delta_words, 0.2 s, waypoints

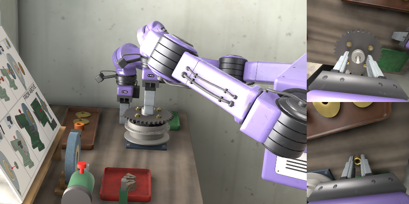R -64 571 1593, 0 100 0, 1 0 100, 20. L 15 472 1434, 0 100 0, 1 0 100, 53. Camera 585, 2 30 95, 100 -6 0

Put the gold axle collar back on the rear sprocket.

R up 10 close 19 L left 10 up 40 near 10
